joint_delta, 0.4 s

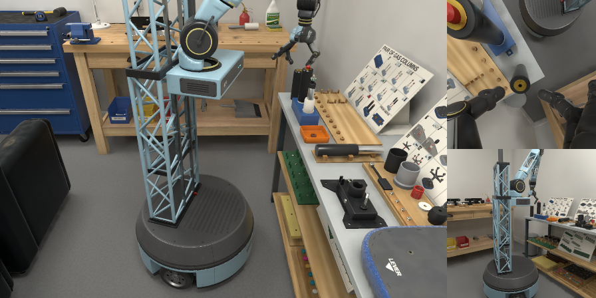R joints -18 33 42 119 -34 40 -81, 401 443 948, 0 0 -100, -96 29 0, 62, tips 0 -44 168, 30 124 157, 0 42 170, -30 124 157. Torso joints 509. Base. Camera 493 -1124 1450, -24 80 -55, 96 29 1

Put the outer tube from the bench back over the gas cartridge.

R489513485504485483511499t500500500i500500501m500500500r500500501 B500500500
